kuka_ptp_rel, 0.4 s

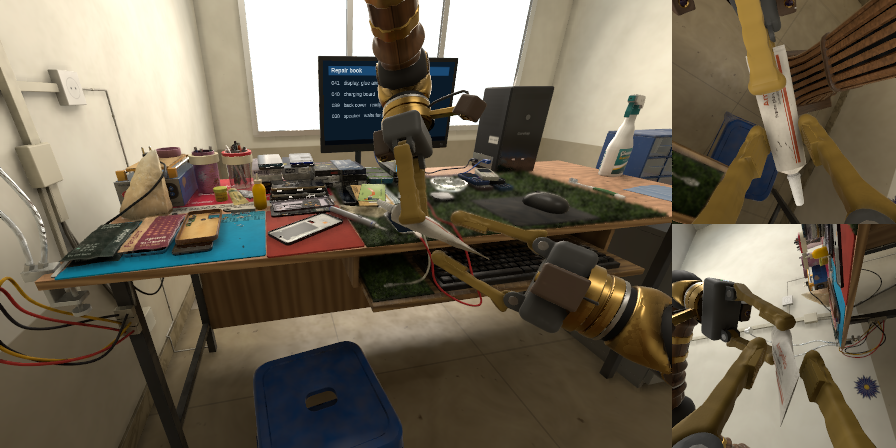R joints 76 11 56 67 60 -56 -37, 505 110 872, 9 98 19, -47 20 -86, 35. L joints 112 -10 -18 59 -142 87 -100, 513 164 892, -44 -34 -83, -88 -3 48, 30. Torso joints 353. Camera 165 52 1032, 76 52 -40, 56 -83 -1

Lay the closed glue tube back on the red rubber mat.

R: PTP_REL {A1 -0.01, A2 1.54, A3 -0.46, A4 0.98, A5 -0.52, A6 -0.81, A7 -0.19}
L: PTP_REL {A1 0.22, A2 0.59, A3 -0.16, A4 0.37, A5 -0.16, A6 -0.01, A7 -0.81}
L: GRIP(26.7)
